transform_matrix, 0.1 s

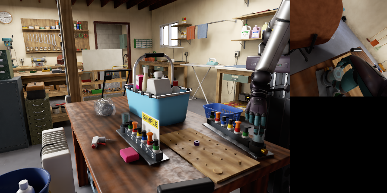R 406 186 102, 0 0 -100, 86 52 0, 35, tips 15 22 124, 24 72 125, 6 71 125, -10 41 57, -21 40 52. Base. Camera 1166 652 435, -44 -87 -22, -89 45 -3
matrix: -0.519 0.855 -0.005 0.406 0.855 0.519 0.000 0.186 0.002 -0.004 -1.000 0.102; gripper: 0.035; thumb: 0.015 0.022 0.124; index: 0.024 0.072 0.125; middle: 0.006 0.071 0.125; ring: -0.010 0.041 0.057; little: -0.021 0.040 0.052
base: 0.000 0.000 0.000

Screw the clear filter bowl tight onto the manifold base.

matrix: -0.013 1.000 0.002 0.406 1.000 0.013 -0.009 0.187 -0.009 0.002 -1.000 0.102; gripper: 0.020; thumb: 0.017 0.047 0.117; index: 0.022 0.060 0.122; middle: 0.006 0.059 0.120; ring: -0.011 0.042 0.057; little: -0.021 0.041 0.051
